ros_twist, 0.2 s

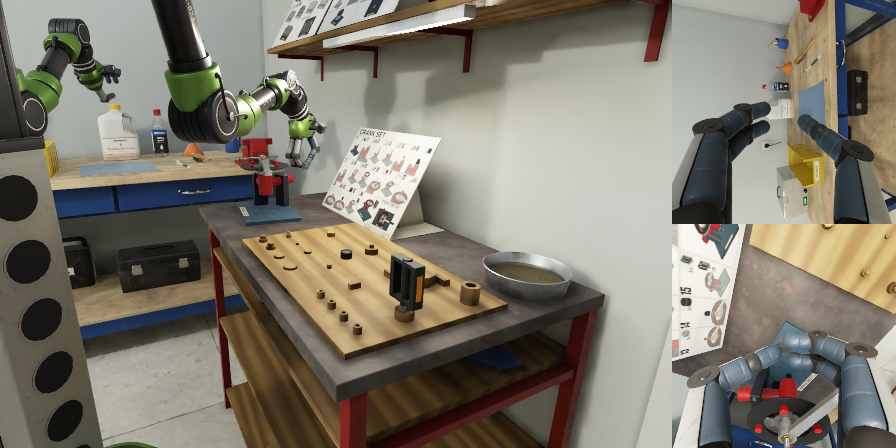R 608 -256 1022, 5 -4 -100, -95 29 -6, 4, tips 0 -11 130, 12 9 131, -12 11 131. L 611 413 1241, 89 33 -30, -29 -10 -95, 30, tips 0 24 145, 12 -23 146, -12 -23 146. Base. Camera -504 -705 1223, 91 29 -30, 31 -95 1

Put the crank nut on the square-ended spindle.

right_twist: {linear: {x: 0.082, y: 0.207, z: 0.069}, angular: {x: -0.02, y: 0.00, z: 0.34}}
right_gripper: {position: 0.000}
right_thumb: {thumb_x: 0.000, thumb_y: 0.000, thumb_z: 0.000}
right_index: {index_x: 0.000, index_y: 0.000, index_z: 0.000}
right_middle: {middle_x: 0.000, middle_y: 0.000, middle_z: 0.000}
left_twist: {linear: {x: 0.001, y: 0.002, z: -0.001}, angular: {x: 0.00, y: 0.00, z: 0.00}}
left_gripper: {position: 0.030}
left_thumb: {thumb_x: 0.000, thumb_y: 0.000, thumb_z: 0.000}
left_index: {index_x: 0.000, index_y: 0.000, index_z: 0.000}
left_middle: {middle_x: 0.000, middle_y: 0.000, middle_z: 0.000}
cmd_vel: {linear: {x: 0.000, y: 0.000}, angular: {z: 0.00}}
